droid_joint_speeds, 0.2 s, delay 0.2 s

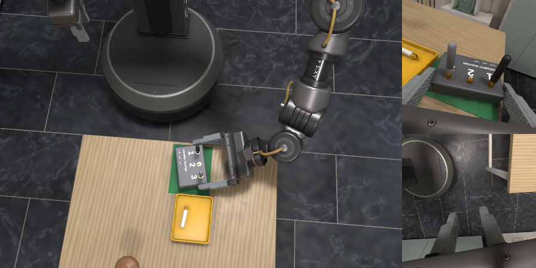R joints 123 5 -104 110 -68 27 97, 429 -28 257, -1 0 -100, 99 16 -1, 33. L joints 72 39 -119 59 16 50 -107, 639 230 23, 19 -91 -37, -98 -21 0, 100. Torso joints 715. Camera 838 244 910, -30 -2 -95, -8 100 0

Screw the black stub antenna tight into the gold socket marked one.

[0.00, 0.00, 0.00, 0.00, 0.00, 0.00, 0.00, 0.70, 0.04, 0.04, -0.01, 0.04, -0.01, 0.01, 0.01, 0.00, 0.001]
